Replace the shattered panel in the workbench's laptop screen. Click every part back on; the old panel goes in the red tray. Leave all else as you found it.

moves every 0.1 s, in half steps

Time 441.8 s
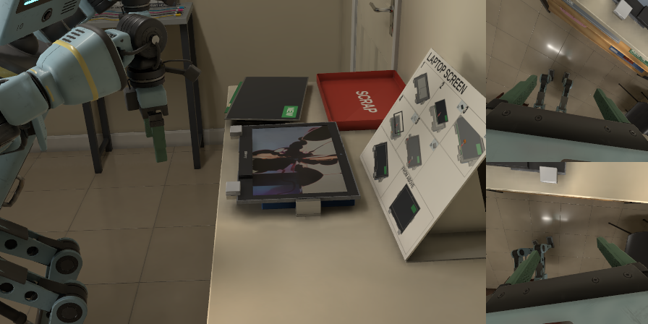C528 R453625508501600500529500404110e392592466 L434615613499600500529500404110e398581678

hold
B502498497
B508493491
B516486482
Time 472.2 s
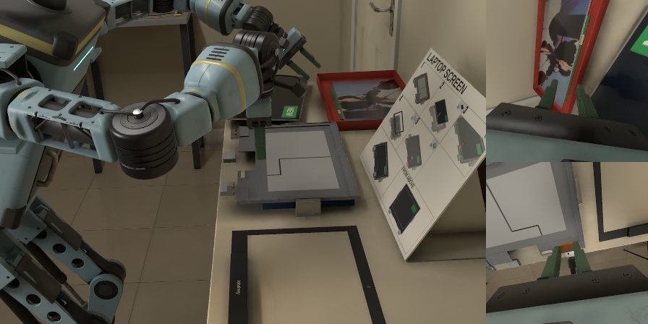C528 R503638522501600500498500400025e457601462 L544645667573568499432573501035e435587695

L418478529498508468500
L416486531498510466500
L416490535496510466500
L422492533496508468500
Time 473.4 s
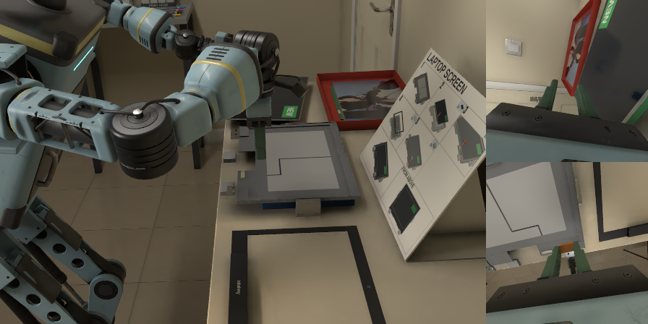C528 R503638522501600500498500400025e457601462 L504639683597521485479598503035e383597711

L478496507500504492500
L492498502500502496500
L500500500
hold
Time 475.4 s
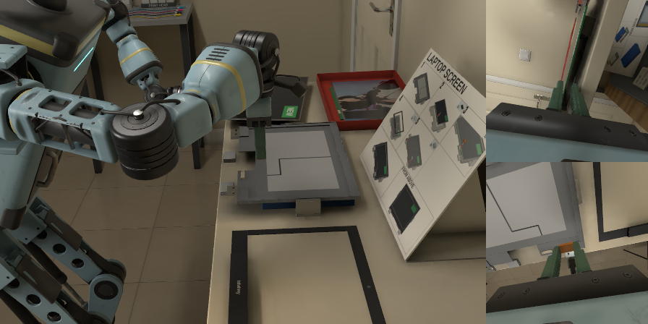C528 R503637522501600500498500400025e457601462 L483663671599500483500600500015e393602711

L536496496
L532498498
L518500499
hold
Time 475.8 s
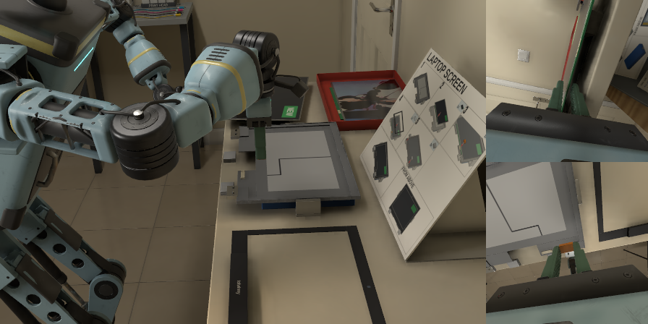C528 R503638522501600500498500400025e457601462 L489663671599500483500600500015e397603710

hold
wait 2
L500500500500500500484
hold
hold
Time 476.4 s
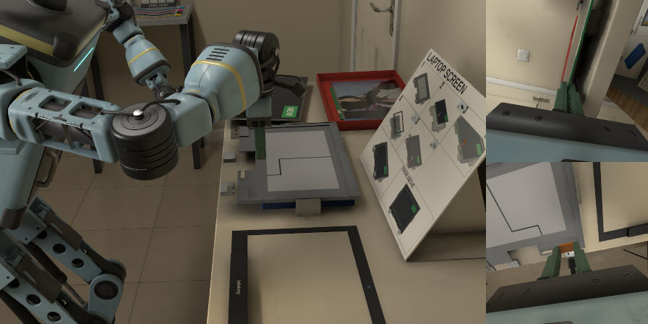C528 R503638522501600500498500400025e457601462 L489663671599500483500600500003e397603710

hold
L500496500
L500480500
L500460500
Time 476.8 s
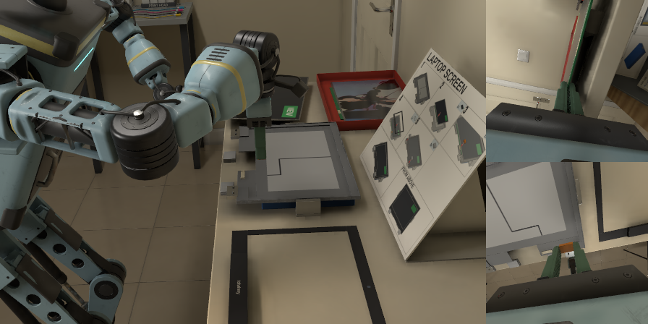C528 R503638522501600500498500400025e457601462 L489662671599501483499600500002e395602710

L500450494
L501452484
L506466460500498496500
L508478431500496496500
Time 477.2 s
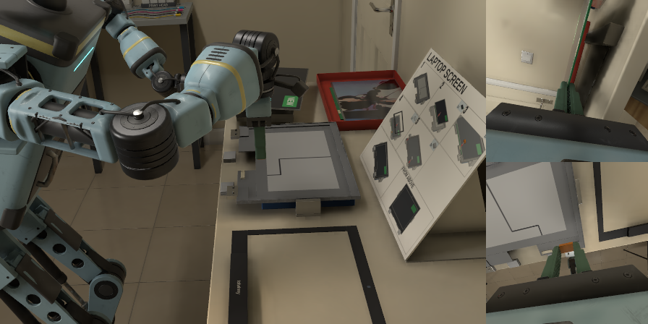C528 R503637522501600500498500400025e457601462 L489653667599502485498600500002e391600711

L509488409498496496500
L510492401498496496500
L512496397500496496500
L512496397500496496500
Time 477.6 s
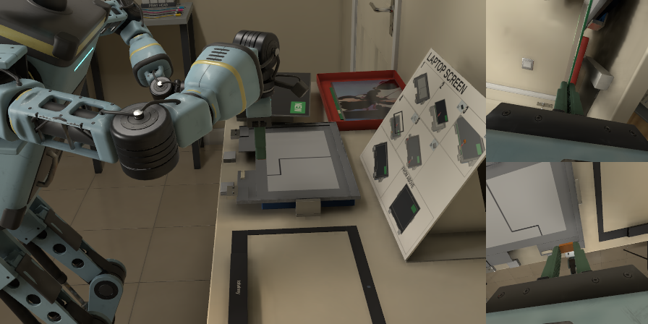C528 R503638522501600500498500400025e457601462 L492651646599501490499600500002e407607707

L510494395500496498500
L510494395500496496500
L510494397500498496500e596548432
L512496399498496496500e594546424
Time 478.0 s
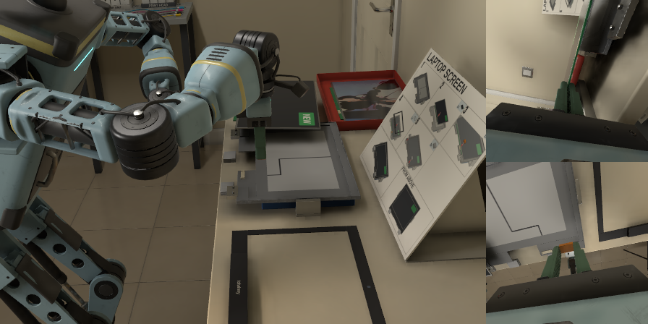C528 R503637522501600500498500400025e457601462 L494651623600501494499600500002e429617695

L512494397e585546415
L510496397500498496500e575546408
L510498397500498496500e565544404
L508502397500498496500e554544399
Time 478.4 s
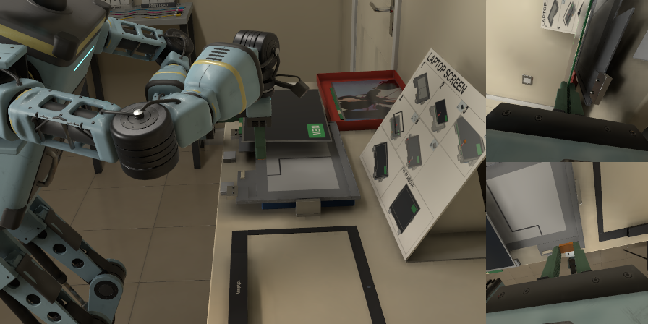C528 R503637522501600500498500400025e457601462 L496650601600500498500600500002e446627675

L508508397e544540399
L510508397500500498500e536536400
L508514397e528532398
L508514397e520528399
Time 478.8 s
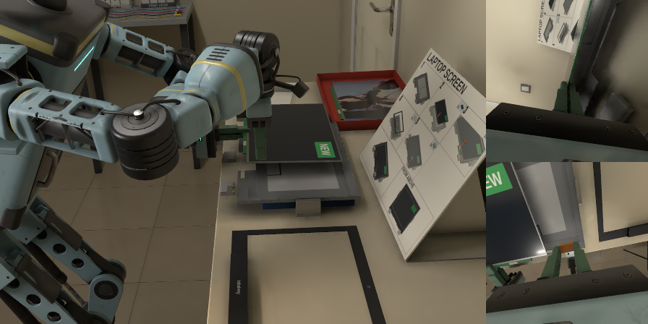C528 R503638522501600500498500400025e457601462 L498653578600500499500600500002e454636653

L508514397e512524399
L507512405e507522405
L503506442e503512442
hold
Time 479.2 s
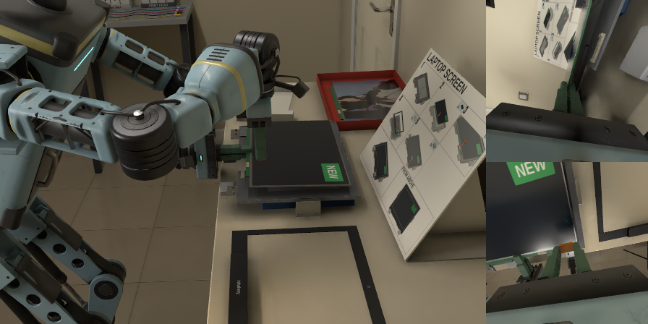C528 R503638522501600500498500400025e457601462 L499656559600500499500600500002e455640635

L500498502
hold
hold
hold
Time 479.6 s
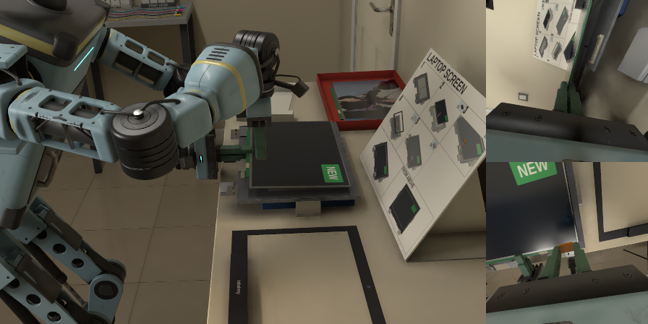C528 R503638522501600500498500400025e457601462 L500656560600500498500600500002e455640635

L498506498502498498500
L494514496
L496518496
L498516498
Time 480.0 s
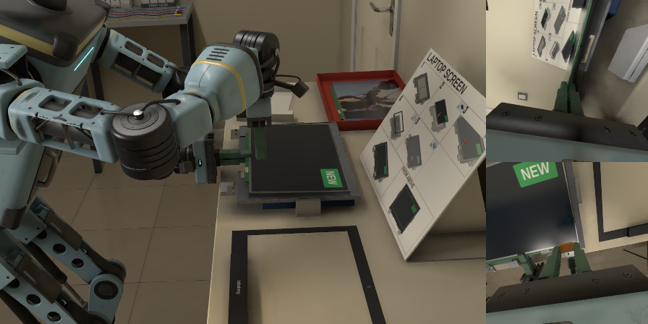C528 R503638522501600500498500400025e457601462 L499659559600501499499600500002e454641634

L500514500
L500514500
L500508500500500500500
hold
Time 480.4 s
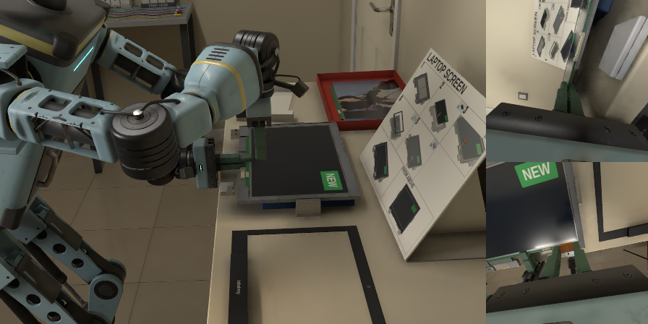C528 R503637522501600500498500400025e457601462 L499661559600499499501600501002e453643633

hold
L500504498500500504510
hold
hold
hold
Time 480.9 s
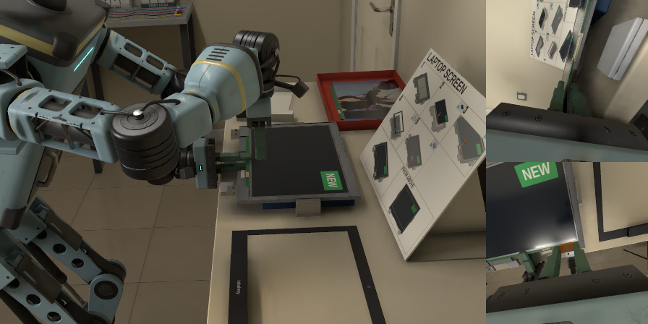C528 R503638522501600500498500400025e457601462 L499662559600500499500600501012e453643633

R491512519 L488500501
R475536550 L468500502
R462554572500500502500 L444500501e474532502
R460556576 L424496502e452558505
